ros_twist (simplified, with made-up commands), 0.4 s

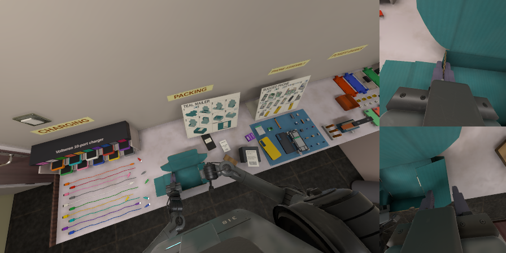R 193 -126 965, 0 -1 -100, -7 -100 1, 43. L 250 94 892, 80 -10 -59, -12 -99 1, 6. Base. Head -20 69. Camera 213 -19 1848, 34 -12 -93, -34 -94 0

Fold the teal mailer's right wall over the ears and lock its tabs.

right_twist: {linear: {x: 0.020, y: 0.059, z: -0.083}, angular: {x: -0.05, y: -0.37, z: 0.01}}
right_gripper: {position: 0.060}
left_twist: {linear: {x: 0.000, y: 0.000, z: 0.000}, angular: {x: 0.00, y: 0.00, z: 0.00}}
left_gripper: {position: 0.000}
cmd_vel: {linear: {x: 0.000, y: 0.000}, angular: {z: 0.000}}
head: {pan: 0.00, tilt: 0.00}
